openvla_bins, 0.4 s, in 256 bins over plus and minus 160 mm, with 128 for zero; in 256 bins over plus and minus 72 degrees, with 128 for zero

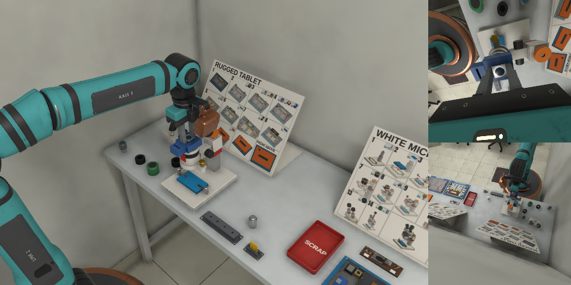R -81 -20 1173, 4 78 63, 69 -47 54, 29. Base. Camera 934, -3 -78 -62

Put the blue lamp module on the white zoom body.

128 131 130 128 128 128 0 128 128 128
